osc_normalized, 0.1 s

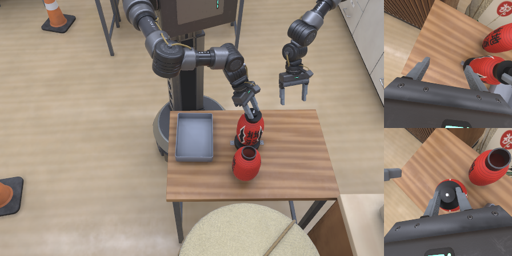R 563 64 973, 45 29 -85, 55 -83 0, 38. L 572 245 982, 46 -7 -88, -15 -99 0, 85. Base. Camera 1258 -458 2032, -55 20 -81, 36 93 -1

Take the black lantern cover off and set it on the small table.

[0.001, 0.000, 0.003, 0.000, 0.000, 0.000, 1.00, 0.000, 0.000, 0.000, 0.000, 0.000, 0.000, -0.54, 0.000, 0.000, 0.000]
